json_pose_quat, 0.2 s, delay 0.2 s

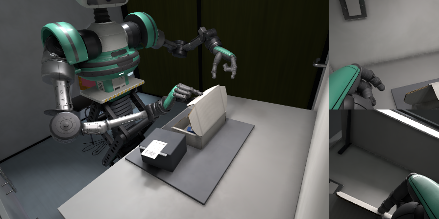R 469 28 1023, 95 29 -10, 11 -1 99, 0, tips 14 39 124, 16 56 127, 6 45 63, -10 43 56, -22 42 51. L 482 212 1044, 12 -53 -84, -99 -8 -9, 42, tips 15 -8 124, 15 -85 126, 6 -43 74, -10 -40 66, -21 -39 60. Base. Camera 794 -521 1321, -60 65 -47, 77 63 -11
{"right": {"position": [0.469, 0.028, 1.023], "rotation": [0.386, 0.453, 0.588, 0.548], "gripper": 0.000, "thumb": [0.014, 0.039, 0.124], "index": [0.016, 0.056, 0.127], "middle": [0.006, 0.045, 0.063], "ring": [-0.010, 0.043, 0.056], "little": [-0.022, 0.042, 0.051]}, "left": {"position": [0.482, 0.212, 1.044], "rotation": [0.158, 0.697, -0.658, 0.236], "gripper": 0.042, "thumb": [0.015, -0.008, 0.124], "index": [0.015, -0.085, 0.126], "middle": [0.006, -0.043, 0.074], "ring": [-0.010, -0.040, 0.066], "little": [-0.021, -0.039, 0.060]}, "base": [0.000, 0.000, 0.000]}

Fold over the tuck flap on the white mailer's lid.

{"right": {"position": [0.456, 0.028, 1.024], "rotation": [0.381, 0.460, 0.595, 0.538], "thumb": [0.017, 0.051, 0.120], "index": [0.020, 0.034, 0.119], "middle": [0.006, 0.045, 0.062], "ring": [-0.010, 0.044, 0.055]}, "left": {"position": [0.484, 0.212, 1.043], "rotation": [0.159, 0.697, -0.658, 0.236], "thumb": [0.015, -0.007, 0.124], "index": [0.015, -0.085, 0.125], "little": [-0.021, -0.039, 0.059]}}
